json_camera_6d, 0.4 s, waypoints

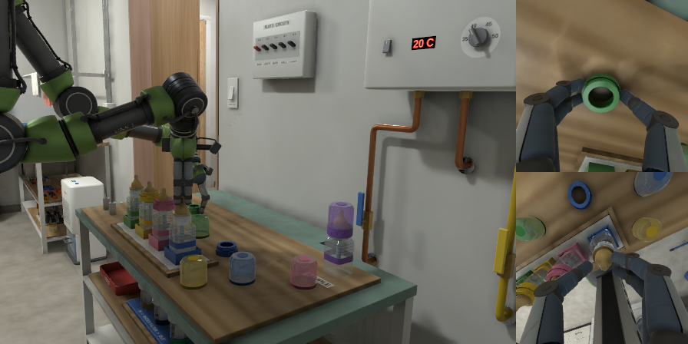R -173 54 939, -4 98 17, 20 17 -96, 27, tips 0 -22 145, 12 21 146, -12 22 146. L -212 119 1375, -2 98 18, 76 13 -64, 48, tips 0 33 145, 12 -32 146, -12 -32 147. Base. Camera 400, 2 -98 -18
{"right": {"position": [-0.173, 0.054, 0.939], "rotation": [0.979, 0.010, 0.202, 0.197, 0.175, -0.965], "gripper": 0.027, "thumb": [0.000, -0.022, 0.145], "index": [0.012, 0.021, 0.146], "middle": [-0.012, 0.022, 0.146]}, "left": {"position": [-0.212, 0.119, 1.375], "rotation": [0.650, -0.127, 0.749, 0.760, 0.135, -0.636], "gripper": 0.048, "thumb": [0.000, 0.033, 0.145], "index": [0.012, -0.032, 0.146], "middle": [-0.012, -0.032, 0.147]}, "base": [0.000, 0.000, 0.000]}

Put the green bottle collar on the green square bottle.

{"right": {"position": [-0.123, 0.046, 0.969], "rotation": [0.959, -0.016, 0.281, 0.280, 0.173, -0.944], "gripper": 0.063, "thumb": [0.000, -0.040, 0.145], "index": [0.012, 0.039, 0.147], "middle": [-0.012, 0.040, 0.146]}, "left": {"position": [-0.212, 0.119, 1.375], "rotation": [0.648, -0.127, 0.751, 0.761, 0.135, -0.634], "gripper": 0.034, "thumb": [0.000, 0.026, 0.143], "index": [0.012, -0.026, 0.146], "middle": [-0.012, -0.025, 0.146]}, "base": [0.000, 0.000, 0.000]}
